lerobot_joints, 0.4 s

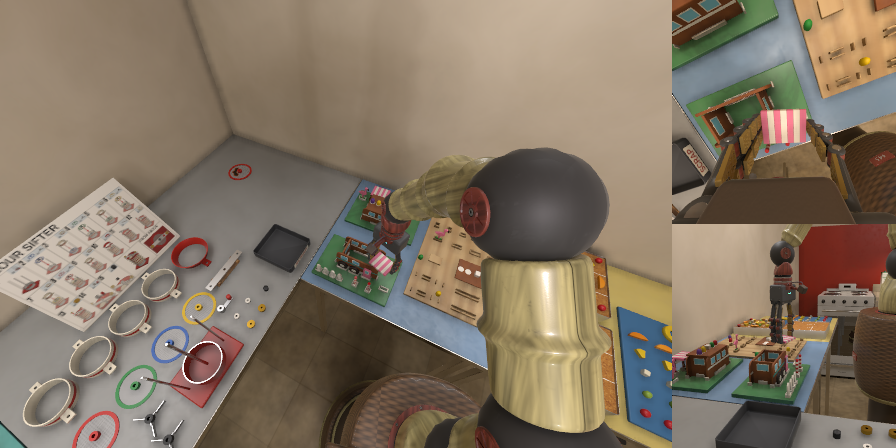R joints -17 9 35 102 0 34 51, 498 145 139, 0 0 -100, -56 -83 0, 70. Torso joints 273. Base. Camera 49 208 935, 57 12 -81, 21 -98 0
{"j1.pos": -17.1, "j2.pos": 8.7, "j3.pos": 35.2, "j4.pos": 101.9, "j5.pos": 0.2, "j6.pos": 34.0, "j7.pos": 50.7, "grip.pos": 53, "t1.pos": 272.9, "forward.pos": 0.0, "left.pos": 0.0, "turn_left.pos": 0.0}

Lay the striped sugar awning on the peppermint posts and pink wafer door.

{"j1.pos": -22.8, "j2.pos": 8.4, "j3.pos": 36.3, "j4.pos": 103.0, "j5.pos": 0.6, "j6.pos": 32.1, "j7.pos": 39.6, "grip.pos": 51, "t1.pos": 272.9, "forward.pos": 0.1, "left.pos": 0.0, "turn_left.pos": 0.0}
